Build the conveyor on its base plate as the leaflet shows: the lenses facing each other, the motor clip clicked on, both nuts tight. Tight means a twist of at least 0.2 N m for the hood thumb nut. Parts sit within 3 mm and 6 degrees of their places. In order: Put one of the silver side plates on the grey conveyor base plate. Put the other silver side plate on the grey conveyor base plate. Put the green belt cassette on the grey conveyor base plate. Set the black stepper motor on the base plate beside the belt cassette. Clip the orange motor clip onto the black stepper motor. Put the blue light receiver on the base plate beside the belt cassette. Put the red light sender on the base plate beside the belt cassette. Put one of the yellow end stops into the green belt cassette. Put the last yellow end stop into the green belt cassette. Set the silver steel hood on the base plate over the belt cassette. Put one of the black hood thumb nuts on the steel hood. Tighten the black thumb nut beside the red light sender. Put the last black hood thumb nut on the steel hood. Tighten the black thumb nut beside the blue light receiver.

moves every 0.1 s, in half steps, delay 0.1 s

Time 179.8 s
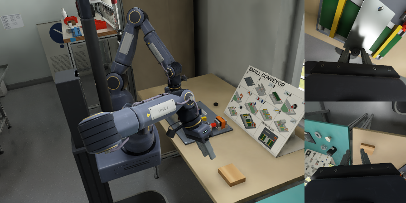C528 R535652426537591479459536584032e455588387 L514671544500600500567500426036e475553577

hold
L498498501500500500500
hold
hold
hold
hold
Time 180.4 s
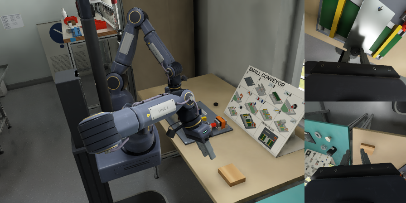C528 R535652426537591479459536584032e455588387 L514671543500600500567500425026e476553577

hold
L497500502500524500500
L497500502500566500500
L497500502500596500500e506510520
L497500502500606500500
L497500502500606500500
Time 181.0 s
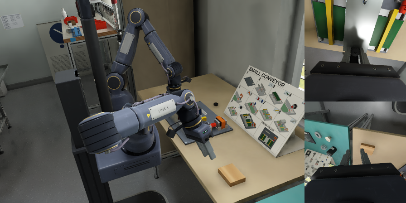C528 R535652426536591479459536584032e455588387 L514671543500600501531500405026e476554580

L497500502500606500500
L495500503501608502500
L496500505501608502500
L496500505501608502500
L496500505501608502500
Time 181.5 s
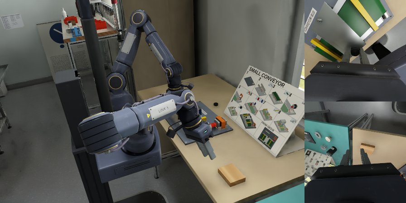C528 R535652426537591479459536584032e455588387 L514671543500600500439501421026e478558587

L497500507501606502500
L497500507501606502500
L497500507501608502500
L499500506501608502500
L499500506501608502500
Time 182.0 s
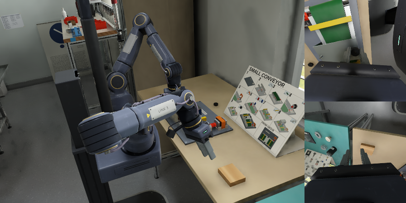C528 R535652426537591479459536584032e455588387 L514671543501600500400500507026e481564595

L500498507501608502500
L500498507501608502500
L501498506500608500500
L501498506500608500500
L500498504500606500500
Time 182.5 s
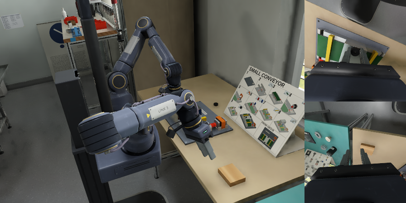C528 R535652426537591479459536584032e455588387 L514671543500600500460500591026e484572603

L502498503502606499500
L502498503502606499500
L502498503500610500500
L502498503500608500500
L501498502500586500500
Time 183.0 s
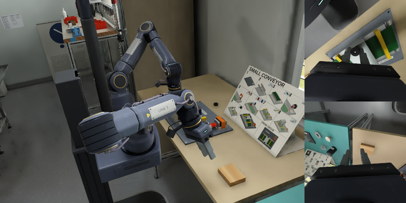C528 R535652426537591479459536584032e455588387 L514671543500600500544500590026e485578608

L501498502500544500500
hold
hold
L501498502499500498510
hold
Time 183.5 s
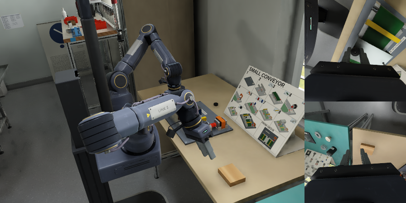C528 R535652426537591479459536584032e455588387 L514671544499600500575500566026e487582610

hold
hold
L500498500500492500500
L497500499500452500500
L497500499502410499500
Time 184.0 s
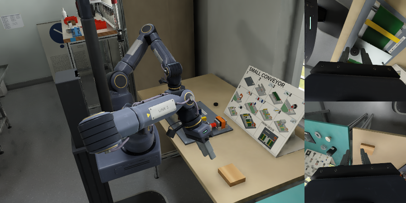C528 R535652426537591479459536584032e455588387 L514671544500600500574500567036e486581610

L497498499502390499500
L497498499500388500500
L498500501500386500500
L498498501499386498500
L498498501499386498500
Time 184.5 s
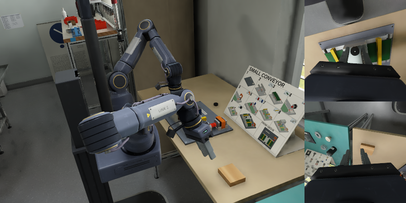C528 R535652426537591479459536584032e455588387 L514671543500600501489499599036e484573604

L497498502500386500500
L498500501500388500500
L498500501500386500500
L498498501499386498500
L498498501499388498500
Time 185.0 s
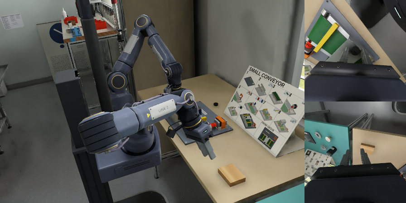C528 R535652426537591479459536584032e455588387 L514671544500600501408499539036e482566597

L497498499500388500500
L498498501500388500500
L498498501502386499500
L497500502502386499500
L498500501500386500500
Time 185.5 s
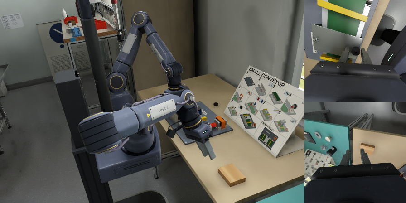C528 R535652426537591479459536584032e455588387 L514671544500600501419500441036e479560590

L498500501499386498500
L498498501500386500500
L498498501500394500500
L498498501502434499500
L498500501502476499500
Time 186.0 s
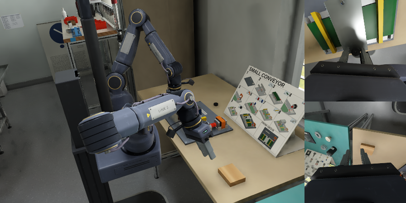C528 R535652426537591479459536584032e455588387 L514671544500600500509500400036e477555582

L498500501500496500500
L498500501500500500464
hold
hold
hold
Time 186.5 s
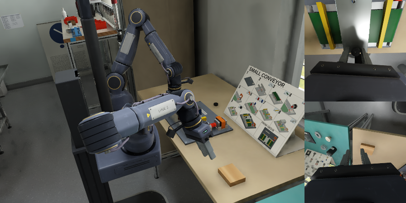C528 R535652426537591479459536584032e455588387 L514671544500600501520501402036e477555581

hold
L497498502
L497498502500508500500
L497498502500546500500e498502508
L497498502500588500500
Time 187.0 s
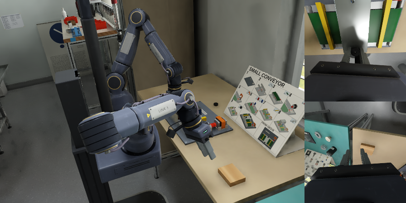C528 R535652426536591479459536584032e455588387 L514671543500600501518501402026e477555581

L497498502500610500500
L495498503498614501500
L496498505498614501500
L496498505500614500500
L496498505501614502500
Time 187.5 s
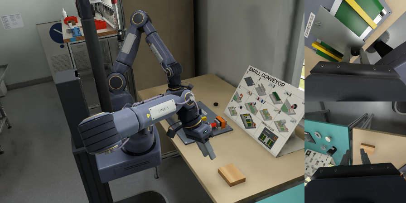C528 R535652426536591479459536584032e455588387 L514671543500600500425501434026e479560590

L497498507501616502500
L499498506501614502500
L499498506501614502500
L499498506501614502500
L499498506501612502500
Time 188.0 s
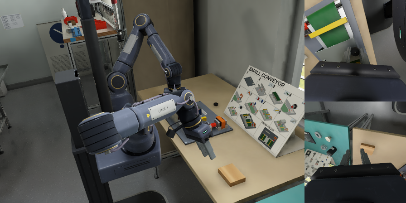C528 R535652426537591479459536584032e455588387 L514671543500600500403500523026e481565596

L499498506500616500500e508522524
L500498504500614500500
L500498504500614500500
L500498504500616500500
L502498503500616500500
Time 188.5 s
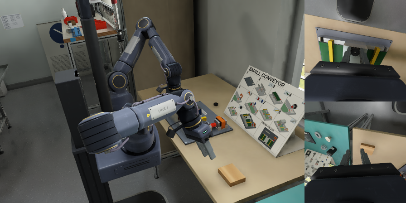C528 R535652426537591479459536584032e455588387 L514671543500600500470500595026e484572603

L502498503500614500500
L502498503500612500500
L501498502500604500500
L501498502500568500500
hold
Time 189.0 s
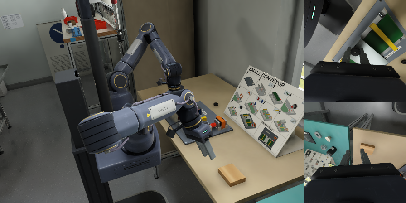C528 R535652426537591479459536584032e455588387 L514671543500600500567500575026e486580609

hold
hold
L501498502502500499510
hold
hold
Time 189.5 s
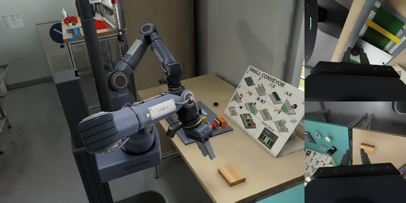C528 R535652426537591479459536584032e455588387 L514671544500600501575500566027e487581609

hold
L497498499500474500500
L497498499500430500500
L498498501499398498500
L498498501499388498500
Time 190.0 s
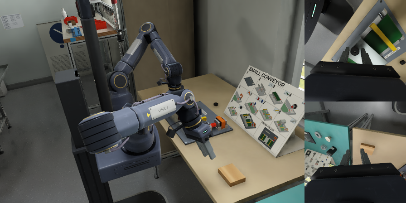C528 R535652426536591479459536584032e455588387 L514671543500600501549500587036e486579608

L498498501500388500500
L498500501500388500500
L498500501500386500500
L497498499500386500500
L497498499500386500500
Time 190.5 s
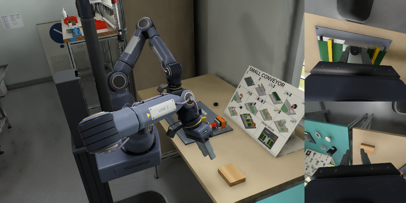C528 R535652426537591479459536584032e455588387 L514671544500600500450499587036e483571602

L498498501500386500500
L498498501501388497500
L498498501501386497500
L497500502500386500500
L497500502500386500500
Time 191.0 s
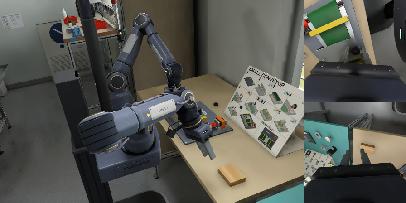C528 R535652426537591479459536584032e455588387 L514671544500600501401500489036e480562593

L498498501500388500500
L497498499500388500500
L498498501499386498500
L498498501501384497500
L498500501502386499500
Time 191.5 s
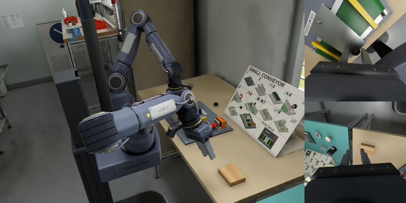C528 R535652426537591479459536584032e455588387 L514671544500600500450500413036e478558587

L498500501500386500500
L498498501500414500500
L498498501500454500500
hold
hold
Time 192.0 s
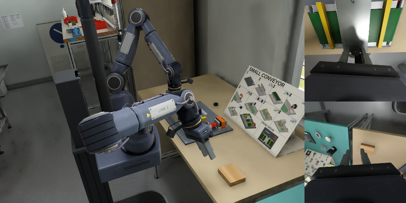C528 R535652426537591479459536584032e455588387 L514671543500600500520500402036e477555581

L497500502500502500464
hold
hold
hold
hold
hold
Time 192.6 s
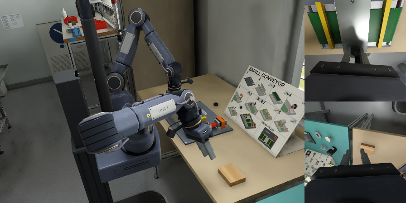C528 R535652426537591479459536584032e455588387 L514671543500600500520500402026e477555581

L498498504500524500500
L498498504500568500500
L498498504500602500500
L498498504500614500500
L498498504500614500500
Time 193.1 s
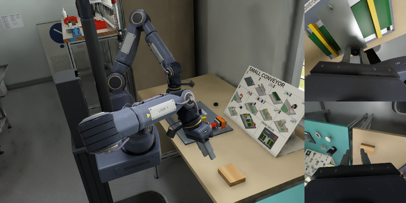C528 R535652426537591479459536584032e455588387 L514671543500600500467500406026e478557585

L498498504500614500500
L498498504500616500500
L498498504500618500500
L498498504500616500500
L499498506500614500500e506520525
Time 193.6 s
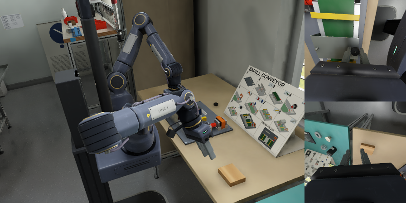C528 R535652426537591479459536584032e455588387 L514671543500600500402500481026e480562593

L499498506500614500500
L499498506500616500500
L500498504501614502500
L500498504501616502500
L500498504500616500500
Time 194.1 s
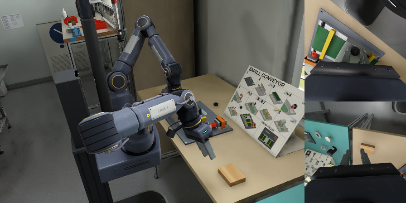C528 R535652426537591479459536584032e455588387 L514671543500600500434500575026e482568600

L500498504500616500500
L500498504500616500500
L500498504500614500500
L499498503500614500500
L499498503500616500500
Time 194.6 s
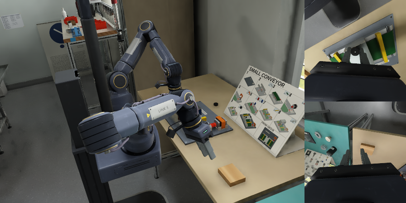C528 R535652426537591479459536584032e455588387 L514671543500600500531500595026e485576606

L501498502500592500500
L501498502500546500500
hold
hold
L501498502500500500510
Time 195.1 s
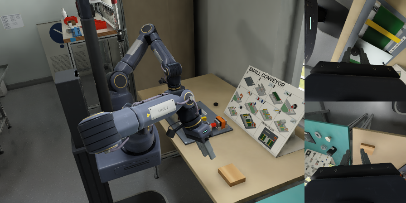C528 R535652426537591479459536584032e455588387 L514671543500600500575500566026e487581610

hold
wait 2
L498498501
hold
L497498499500492500500
L498498501500452500500
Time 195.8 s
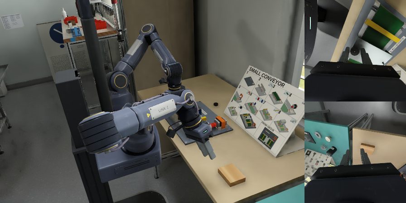C528 R535652426537591479459536584032e455588387 L514671544500600500575500567036e487581609

L498500501500410500500
L498500501500392500500
L497498499500388500500
L497498499502386499500
L497498502502384499500
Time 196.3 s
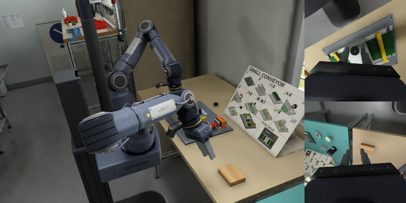C528 R535652426537591479459536584032e455588387 L514671543500600500510500599036e485575605

L497498502499384498500
L498500501499386498500
L498500501500386500500
L498498501500386500500
L498498501500386500500
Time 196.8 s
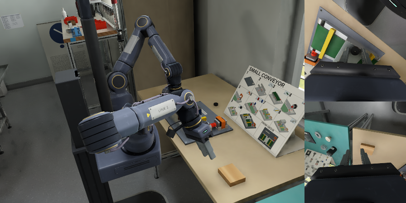C528 R535652426537591479459536584032e455588387 L514671544500600501419500558036e482567598

L498498501499386498500
L498498501501388497500
L498500501500388500500
L497500499500386500500
L498498501500386500500
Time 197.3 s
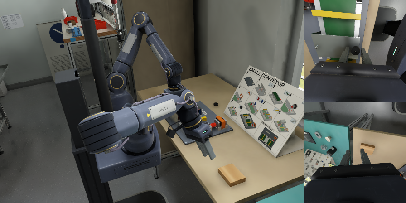C528 R535652426537591479459536584032e455588387 L514671544500600500409500459036e480561591

L498498501500388500500
L498498501500386500500
L497500502502388499500
L498500501502392499500
L498498501500434500500
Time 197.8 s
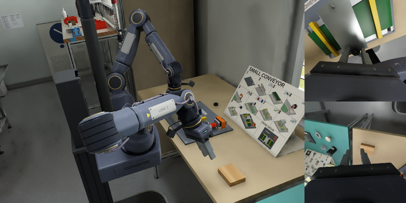C528 R535652426537591479459536584032e455588387 L514671544500600500490500400036e477556583

L498498501499476498500
hold
L498500501500500500464
hold
hold
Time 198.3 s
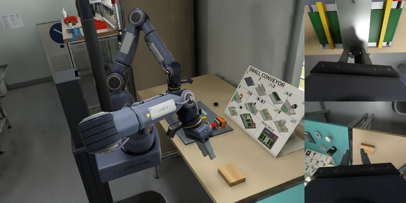C528 R535652426537591479459536584032e455588387 L514671544500600500520500402036e477555581

hold
hold
hold
L497498502502508499500
L497498502500546500500
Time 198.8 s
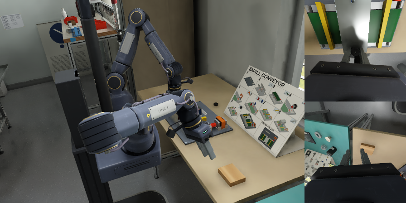C528 R535652426537591479459536584032e455588387 L514671543500600500520500402026e477555581

L497498502500586500500
L495498503500604500500
L495498503501610502500
L496498505501612502500
L496498505500610500500
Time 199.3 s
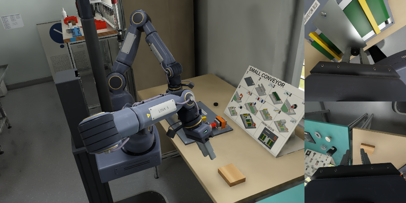C528 R535652426536591479459536584032e455588387 L514671543500600500443500418026e479559588

L496498505500612500500
L497498507501612502500
L497498507501610502500
L499498506501612502500
L499498506501610502500e507520522
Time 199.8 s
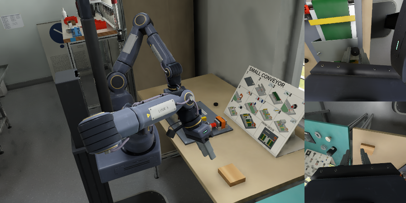C528 R535652426537591479459536584032e455588387 L514671543500600500400500495026e481564595

L499498506500612500500
L500498507500610500500
L501498506500610500500
L501498506502610499500
L500498504502606499500
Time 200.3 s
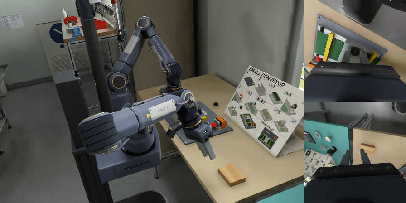C528 R535652426537591479459536584032e455588387 L514671543500600500443500582026e483570601

L502498503502592499500
L502498503500578500500
L502498503500572500500
L502498503502566499500
L502498503501542497500
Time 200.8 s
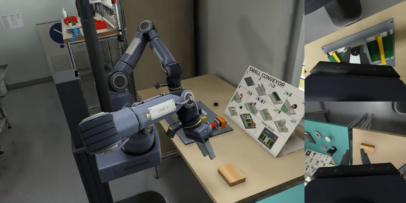C528 R535652426537591479459536584032e455588387 L514671543499600500519500598026e485576606

L501498502499520498500
hold
hold
L501498502500502500521
hold
hold
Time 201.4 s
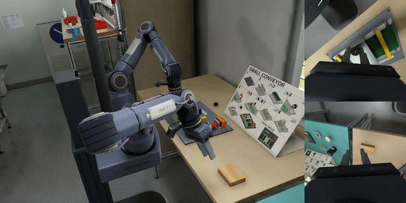C528 R535652426537591479459536584032e455588387 L514671543500600500537500593026e485578607

hold
hold
hold
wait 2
L503478505
L513462513500496500500
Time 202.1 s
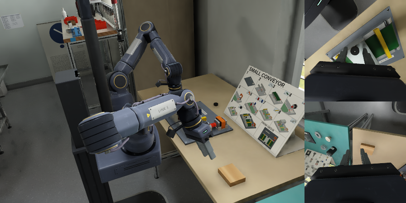C528 R535652426537591479459536584032e455588387 L514671543500600500537500593047e485578607

L538466530502488499500
L565482547500480500500
L581492558500476500500
L583498561500476500500
L589500562501474497500
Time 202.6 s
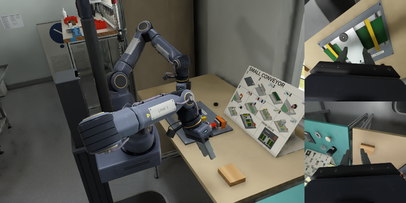C528 R535652426537591479459536584032e455588387 L527665552500600500525500597047e482578610

L590500564501474497500
L586502562500474500500
L583508561500474500500
L585518560502474499500
L584530558501474497500
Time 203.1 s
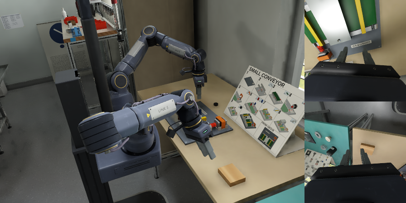C528 R535652426537591479459536584032e455588387 L550665569499600500502500600047e488585611

L577544555501474497500
L571554553501474497500
L565560547502474499500
L559562541502476499500
L545550531501482497500
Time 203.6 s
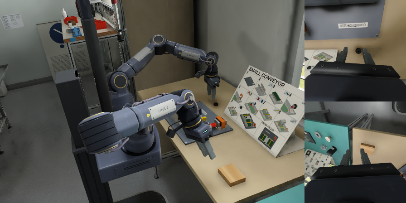C528 R535652426537591479459536584032e455588387 L571678583499600500478500597047e499599608

L529534520501488497500
L515516509
hold
hold
hold
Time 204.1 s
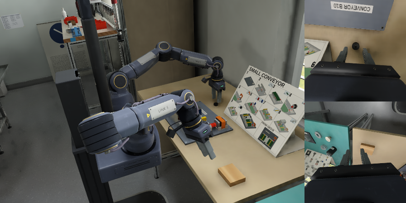C528 R535652426537591479459536584032e455589387 L578686588500600500468500595047e504607605

hold
hold
hold
L496518500
L494536501
L494544501500498500500
